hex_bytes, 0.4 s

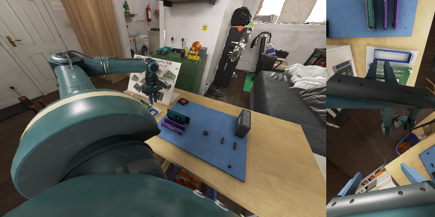R 397 201 -148, 0 100 1, -54 -1 84, 110. L -58 382 522, 0 100 0, -73 0 -69, 19. Base. Head 57 40. Camera 496, 0 64 77, 100 0 0

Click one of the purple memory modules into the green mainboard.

800800800800800800000CBF7678628077F0612D30800800800800800
